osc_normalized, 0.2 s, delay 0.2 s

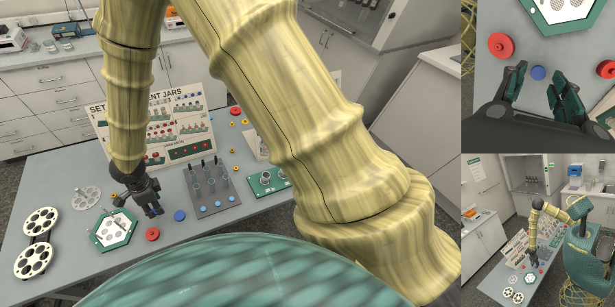R 502 121 928, 0 0 -100, 99 10 0, 49. Base. Head -20 51. Camera 122 -26 1602, 59 -21 -78, -34 -94 0

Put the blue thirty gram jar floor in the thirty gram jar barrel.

[0.003, -0.001, -0.040, 0.000, 0.000, 0.000, 0.13, 0.000, 0.000, 0.000, 0.000, 0.000]
